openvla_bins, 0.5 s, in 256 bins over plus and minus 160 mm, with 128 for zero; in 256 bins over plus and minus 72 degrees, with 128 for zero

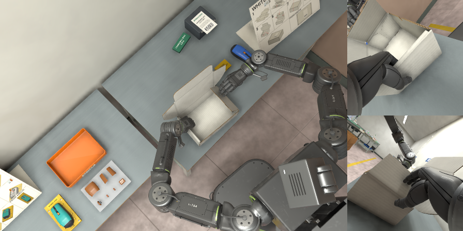R 254 -110 1502, -40 57 72, -68 34 -65, 51, tips 13 13 106, 17 75 106, 4 78 105, -10 78 102, -23 76 91. L 65 67 1546, -5 29 96, -82 53 -20, 3, tips 14 -31 103, 14 -47 103, 4 -47 103, -10 -47 100, -23 -49 91. Base. Camera 1540, -7 -27 -96

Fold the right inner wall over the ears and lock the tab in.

118 143 147 132 133 126 144 127 115 128 128 126 127 128 121 128 128 120 128 128 121 129 128 128 128 128 128 128 0 128 128 128 128 128 128 128 128 128 128 128 128 128 128 128 128 128 128
